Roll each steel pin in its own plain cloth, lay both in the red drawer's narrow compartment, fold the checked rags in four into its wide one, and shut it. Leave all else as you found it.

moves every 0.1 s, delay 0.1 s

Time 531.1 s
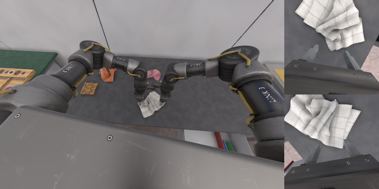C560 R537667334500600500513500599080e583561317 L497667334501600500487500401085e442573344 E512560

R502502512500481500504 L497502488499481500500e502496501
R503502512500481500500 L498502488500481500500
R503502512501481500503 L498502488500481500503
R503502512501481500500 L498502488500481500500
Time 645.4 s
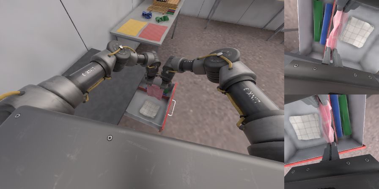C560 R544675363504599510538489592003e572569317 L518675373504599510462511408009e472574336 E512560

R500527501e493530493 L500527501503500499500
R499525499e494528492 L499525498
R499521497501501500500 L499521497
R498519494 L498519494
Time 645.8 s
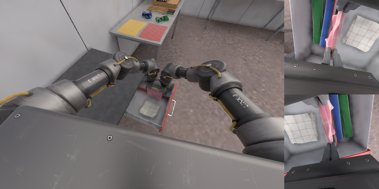C560 R544685363505599513537486592003e569579315 L518685374505599513462514408009e475582332 E512560

R496515489 L496515489
R493513484 L493512484
R491511479 L491510480
R490510477 L489511477
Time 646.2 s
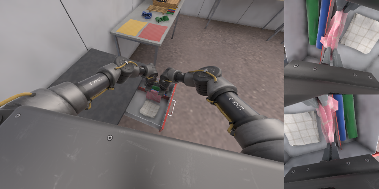C560 R542691359505599513538486591003e570583313 L516691369505599513462514409009e471585333 E512560

R490511477 L490511476
R491513477 L491513477
R492515478 L491514478
R492516479 L491516478
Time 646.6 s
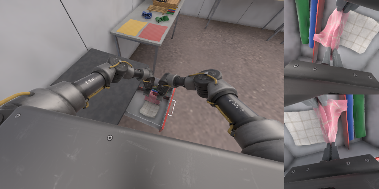C560 R539696350505599513538486591003e572587312 L513696360505599513462514409009e464587334 E512560

R491517479 L491517478
R491517478 L491517479
R491517479 L491518479
R492518479e494512494 L491518479
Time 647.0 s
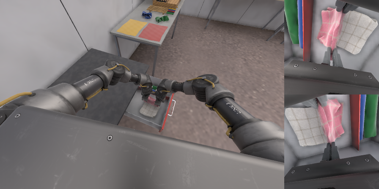C560 R535702342505599513538486591003e571592309 L509702352505599513462514409009e461592333 E512560

R492519480e493513494 L492518480
R492519480e496517491 L492518480
R492518481e498521488 L492519482
R493517482e498519488 L492518482
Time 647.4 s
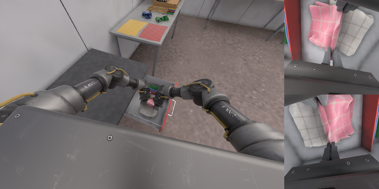C560 R532709334505599513538486591003e569598306 L506709344505599513462514409009e458597331 E512560

R496512489 L495511489
L498505495
hold
L500500500
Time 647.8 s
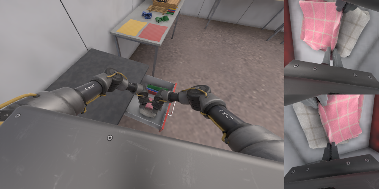C560 R530714330505599513538486591003e568601304 L504714341505599513462514409009e458600330 E512560

hold
hold
R499501496499500500500 L499501497499500500500
R497502494498500500514 L497502494498500501507
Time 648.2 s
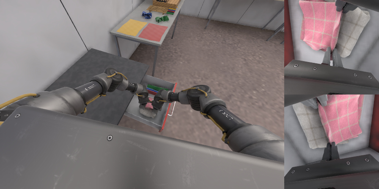C560 R530714330505599513538486591003e568602304 L504714340505599512462514408009e457600330 E512560

R497502493498500501505 L497503493
R498501495499500501510 L498501495499500501514
R499500496499500501500 L499500496499500500503
R498500496499500500513 L499500496498500500497
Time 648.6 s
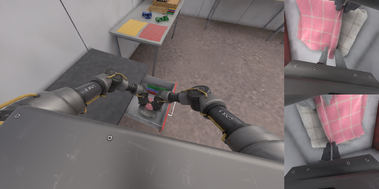C560 R529714328504599511538489592013e568602304 L503714338504599511462512408023e457600329 E512560

R499500496499500500500 L498500496
R498500496499500500506 L498500496499500501511
R499500496498500501500 L498500496499500501500
R498500496498500501504 L499500496498500501504
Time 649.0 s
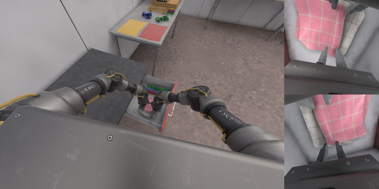C560 R529714326503600509538490592026e568602303 L503714337504600509462510408026e457600329 E512560

R499499496498500501500 L498499495
R498498495497500501503 L498497495497500501503
R498497494497500501500 L498496494497500501500
R497496494497500501500 L498496495496500501500
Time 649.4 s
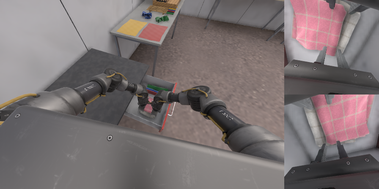C560 R528714324502600506538494592033e569602303 L502713335503600505462506408033e457600330 E512560

R498497496498500501500 L499498496
hold
hold
hold
R500494498499500500503 L499493498499500501503
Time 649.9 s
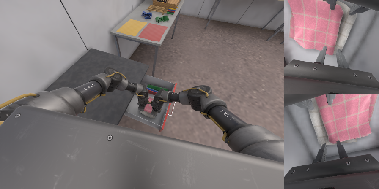C560 R528713323501600504538496592033e569602304 L502713334502600503462504408033e457600330 E512560

R499486496498500501504 L498486496498500501504
R499480496497500501500 L498480497498500501500
R499477497 L498478497498500501500
R499474499 L499474499
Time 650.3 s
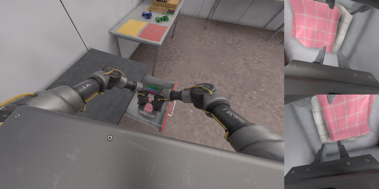C560 R527706322500600501538499592037e572598306 L501706333501600501462501408037e455596333 E512560

R500470500e510480510 L500470500e496479513
R500467500e510477511 L501466500
R501464501499500500503 L501463501499500500504
R501462501 L500462501
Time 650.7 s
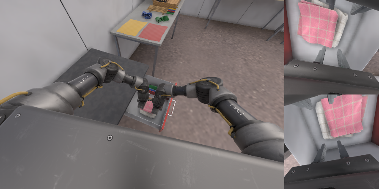C560 R527694322500600501538499592039e576590310 L501694333501600500462500408037e452587338 E512560

R501460502499500500503 L500461502500500500505
R504461501 L498461504
R508461501500500500500 L496461506
R515461500e521471506 L492460510
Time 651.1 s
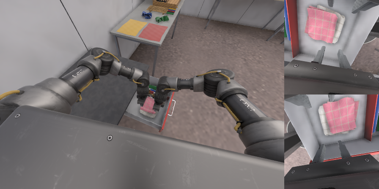C560 R529677323500600501538499592042e582581312 L500677335501600500462501408042e449577342 E512560

R521459500500500500503e525468504 L489460514499500501503
R527459500e531467501 L485459517
R527461500e530467499 L484461517
R520475499e519473500 L489474512
